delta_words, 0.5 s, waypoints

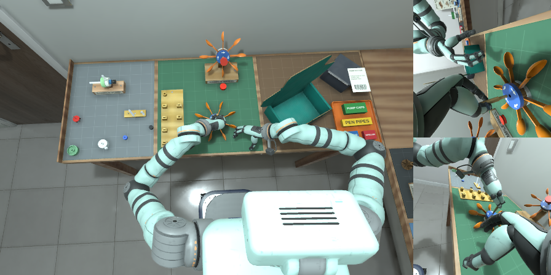R 146 898 232, -25 92 -30, -76 0 65, 66, tips 12 0 104, 18 79 106, 4 79 106. L 40 878 333, 3 67 74, -100 0 4, 0, tips 13 -31 104, 14 -48 106, 5 -37 55. Base. Camera 967, 0 96 27, 100 0 0

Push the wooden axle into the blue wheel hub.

R right 0 open 1t500500500i500500500m500500500 L left 3 down 5 away 4 tipaway 1 tipright 3t501493498i501507498m500500500 B500500500
